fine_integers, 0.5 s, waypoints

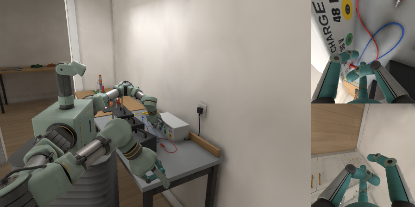R 448 -329 215, 56 10 -82, 81 14 57, 31, tips 0 29 102, 19 10 146, -18 10 147. L 447 413 70, 18 37 -91, -33 -85 -41, 31, tips 0 -28 102, 18 -10 147, -19 -11 147. Base. Camera 415 -907 685, 2 95 -31, 100 -1 1
44794,-32885,21525,17191,20514,6469,3091,0,2854,10221,1851,1011,14634,-1803,1023,14681,44673,41269,7018,-26792,5141,-1546,3112,0,-2810,10210,1840,-1009,14651,-1869,-1082,14665,0,0,0

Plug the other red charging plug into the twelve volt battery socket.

44803,-32944,21536,17193,20516,6490,3114,0,2840,10154,1795,963,14563,-1792,1019,14685,47985,30627,6757,-26173,-3631,927,3127,0,-2757,10207,1841,-998,14644,-1869,-1075,14703,-3,0,-1
